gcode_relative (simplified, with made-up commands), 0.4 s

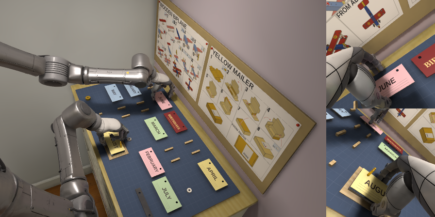R 474 38 32, 0 -5 -100, 99 -15 1, 56, tips 13 15 134, 25 87 136, 7 87 135, -11 44 72. L 795 141 46, 0 0 -100, -99 16 0, 66, tips 12 -9 134, 26 -92 135, 7 -92 135, -11 -43 72. Base. Camera 223 -576 868, 45 55 -70, 81 -58 7

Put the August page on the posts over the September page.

T1 G91 G1 X-0.1 Y-0.2 Z-1.3 A0.0 B0.0 C0.0 S54.4
T1 M100 (thumb) 0.1 0.1 1.1
T2 G91 G1 X0.0 Y0.0 Z0.0 A0.0 B0.0 C0.0 S66.5
